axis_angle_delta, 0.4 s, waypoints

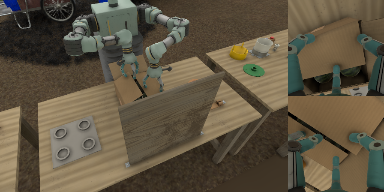R 419 -35 184, 25 2 -97, -97 -1 -25, 66, tips 0 -41 147, 37 19 147, -35 20 146. L 539 72 154, 3 5 -100, 98 19 3, 101, tips 0 58 147, 50 -29 147, -52 -28 146. Base. Camera 1257 -295 921, -63 25 -73, 39 92 -2

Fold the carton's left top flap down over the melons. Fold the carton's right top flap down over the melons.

right position: -0.5 1.4 -3.4; rotation: -0.87 -0.49 0.00 1.0; gripper: 6.5; thumb: 0.0 0.0 0.0; index: -0.5 0.3 -0.1; middle: 0.0 0.0 0.0
left position: 0.1 0.0 -0.3; rotation: 0.87 -0.22 -0.44 0.5; gripper: 10.3; thumb: 0.0 0.0 0.0; index: 0.0 0.0 0.0; middle: -0.3 -0.1 0.0
base: 0.0 0.0 0.0
